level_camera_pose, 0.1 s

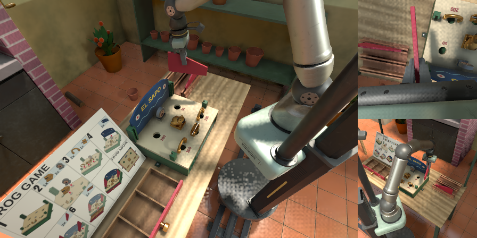R 21 480 717, 17 99 -3, -20 1 -98, 7. Base. Camera 752, -1 78 63, 100 1 0
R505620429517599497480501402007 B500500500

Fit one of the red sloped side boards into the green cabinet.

R506623420516598493460500408001
